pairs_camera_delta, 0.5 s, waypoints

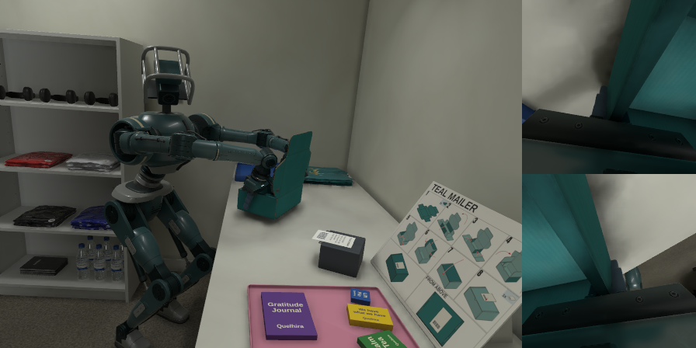R -52 121 1328, -36 85 39, -49 19 -85, 9. L 70 79 1531, -32 87 38, -49 19 -85, 9. Base. Camera 502, 7 -97 -25

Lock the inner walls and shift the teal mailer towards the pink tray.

R: position x=+0 y=+1 z=+0 rotation rx=-0.3 ry=+0.1 rz=+0.0 grip=-4 | L: position x=+0 y=+0 z=+0 rotation rx=-0.1 ry=+0.0 rz=+0.2 grip=-3 | base forward=+9 left=-33 turn_left=+2.6
